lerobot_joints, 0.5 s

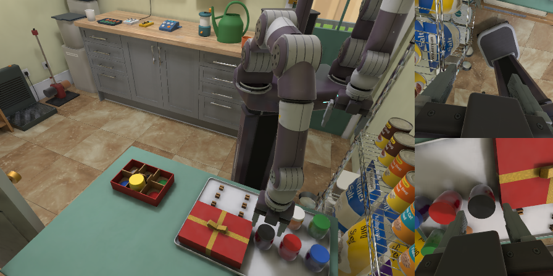R joints 8 46 36 76 0 23 26, 467 -246 96, -1 0 -100, -56 -83 0, 65. L joints -32 7 16 140 0 18 -2, 253 68 277, -1 0 -100, -56 -83 0, 94. Torso joints 835. Base. Camera 794 -519 738, -75 17 -64, 19 98 4
{"right_j1.pos": 8.0, "right_j2.pos": 45.7, "right_j3.pos": 36.1, "right_j4.pos": 75.8, "right_j5.pos": -0.2, "right_j6.pos": 22.5, "right_j7.pos": 26.3, "right_grip.pos": 70, "left_j1.pos": -32.0, "left_j2.pos": 6.9, "left_j3.pos": 16.1, "left_j4.pos": 139.6, "left_j5.pos": 0.2, "left_j6.pos": 17.7, "left_j7.pos": -2.2, "left_grip.pos": 100, "t1.pos": 835.3, "forward.pos": 0.0, "left.pos": 0.0, "turn_left.pos": 0.0}

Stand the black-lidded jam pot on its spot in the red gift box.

{"right_j1.pos": 7.6, "right_j2.pos": 50.4, "right_j3.pos": 36.0, "right_j4.pos": 72.6, "right_j5.pos": 0.0, "right_j6.pos": 21.1, "right_j7.pos": 26.5, "right_grip.pos": 70, "left_j1.pos": -32.0, "left_j2.pos": 6.9, "left_j3.pos": 16.1, "left_j4.pos": 139.6, "left_j5.pos": 0.2, "left_j6.pos": 17.7, "left_j7.pos": -2.2, "left_grip.pos": 100, "t1.pos": 835.3, "forward.pos": 0.0, "left.pos": 0.1, "turn_left.pos": 0.0}
